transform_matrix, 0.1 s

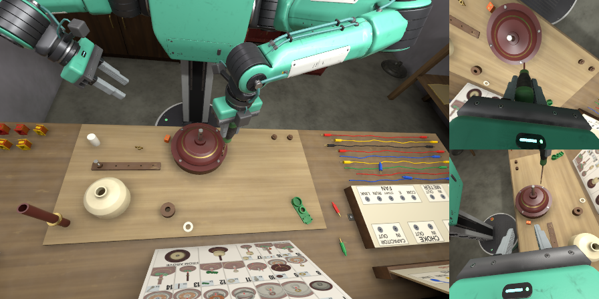R 413 -216 260, 0 67 -74, 100 1 1, 44. L 523 79 229, 1 0 -100, -34 94 -1, 29. Base. Camera 848 -26 694, -49 16 -86, 6 99 15
right matrix: -0.010 1.000 0.002 0.413 0.740 0.006 0.673 -0.216 0.673 0.008 -0.740 0.260; gripper: 0.044
left matrix: -0.940 -0.342 0.011 0.523 -0.342 0.940 -0.004 0.079 -0.009 -0.007 -1.000 0.229; gripper: 0.029
base: 0.000 0.000 0.000

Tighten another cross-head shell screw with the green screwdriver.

left matrix: -0.688 -0.725 0.018 0.526 -0.725 0.688 -0.001 0.075 -0.012 -0.014 -1.000 0.226; gripper: 0.000
